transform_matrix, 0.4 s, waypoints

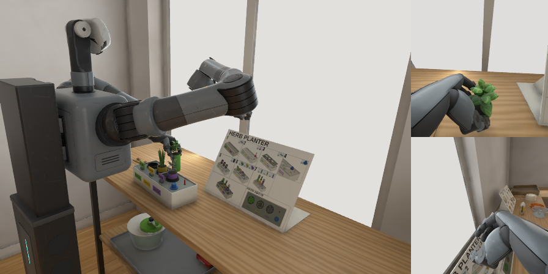R 572 -233 371, 70 10 -71, 14 -99 0, 30, tips 17 24 124, 26 70 125, 6 70 125, -13 40 67. L 519 105 119, 9 -57 -82, -96 -27 8, 23, tips 16 -18 124, 26 -71 125, 6 -44 65, -13 -42 58. Camera -349 -885 616, 71 65 -29, 68 -73 3
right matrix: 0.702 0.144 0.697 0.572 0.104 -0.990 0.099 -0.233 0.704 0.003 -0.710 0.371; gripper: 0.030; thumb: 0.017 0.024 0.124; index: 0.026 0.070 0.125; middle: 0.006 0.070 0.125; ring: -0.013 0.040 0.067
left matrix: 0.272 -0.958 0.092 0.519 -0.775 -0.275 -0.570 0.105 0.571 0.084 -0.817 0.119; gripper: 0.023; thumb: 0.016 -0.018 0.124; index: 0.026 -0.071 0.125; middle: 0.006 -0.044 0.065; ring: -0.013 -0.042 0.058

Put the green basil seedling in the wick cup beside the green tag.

right matrix: 0.702 0.144 0.698 0.571 0.104 -0.990 0.099 -0.232 0.705 0.003 -0.709 0.371; ring: -0.013 0.041 0.066
left matrix: 0.195 -0.980 0.024 0.464 -0.794 -0.172 -0.583 0.136 0.576 0.095 -0.812 0.179; gripper: 0.009; thumb: 0.017 -0.027 0.122; index: 0.025 -0.061 0.123; middle: 0.006 -0.045 0.063; ring: -0.013 -0.043 0.057
